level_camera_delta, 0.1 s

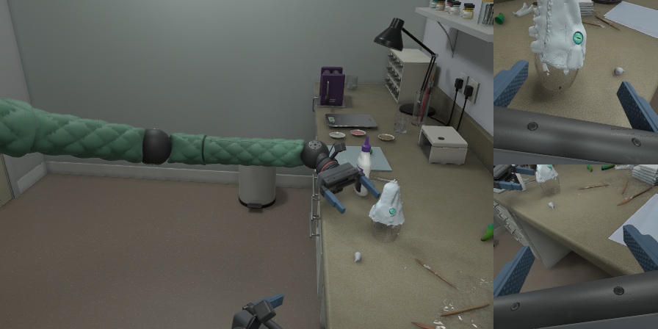R 95 570 557, 73 21 65, 67 0 -74, 110. L 301 570 978, 47 29 -83, -88 12 -46, 110. Camera 650, 0 43 90, 100 0 0

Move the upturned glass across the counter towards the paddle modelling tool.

R500500500500500500500 L519516498493487506500
